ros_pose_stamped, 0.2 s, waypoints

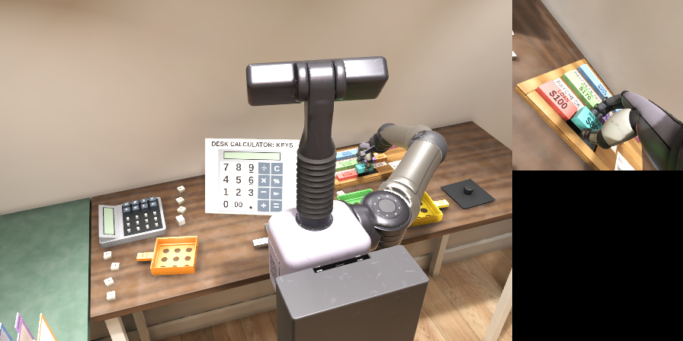R 604 -424 57, 0 1 -100, 100 1 0, 22, tips 13 21 104, 20 56 105, 6 56 105, -8 36 47. Base. Camera -548 261 995, 78 -21 -59, -29 -96 -5
pose: {position: {x: 0.6042, y: -0.4239, z: 0.0569}, orientation: {x: -0.702, y: -0.712, z: -0.005, w: 0.003}}
gripper: {position: 0.0216}
thumb: {thumb_x: 0.0133, thumb_y: 0.0215, thumb_z: 0.1041}
index: {index_x: 0.0197, index_y: 0.0556, index_z: 0.1054}
middle: {middle_x: 0.0057, middle_y: 0.0556, middle_z: 0.1048}
ring: {ring_x: -0.0082, ring_y: 0.0357, ring_z: 0.0470}
base: {forward: 0.0000, left: 0.0000, turn_left: 0.000}

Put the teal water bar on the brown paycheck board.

pose: {position: {x: 0.6044, y: -0.4236, z: 0.0445}, orientation: {x: -0.697, y: -0.717, z: -0.011, w: 0.007}}
gripper: {position: 0.0069}
thumb: {thumb_x: 0.0138, thumb_y: 0.0325, thumb_z: 0.1012}
index: {index_x: 0.0192, index_y: 0.0503, index_z: 0.1035}
middle: {middle_x: 0.0054, middle_y: 0.0503, middle_z: 0.1029}
ring: {ring_x: -0.0081, ring_y: 0.0357, ring_z: 0.0469}
base: {forward: 0.0001, left: 0.0002, turn_left: 0.000}
